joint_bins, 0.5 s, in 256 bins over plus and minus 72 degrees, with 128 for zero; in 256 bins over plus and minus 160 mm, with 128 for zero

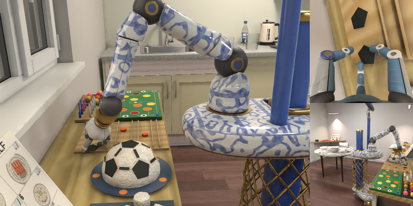R joints -10 51 5 110 -94 40 -29, 572 -30 35, 41 -51 -75, -47 59 -66, 47, tips 0 -29 146, 29 14 146, -30 15 146. Torso joints 576. Base. Camera 352 1041 536, -2 -95 -31, -100 3 -2

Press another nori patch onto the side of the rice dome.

131 122 131 129 139 126 114 57 128 128 128 128 128 128 128 128 128 128 128 128 128
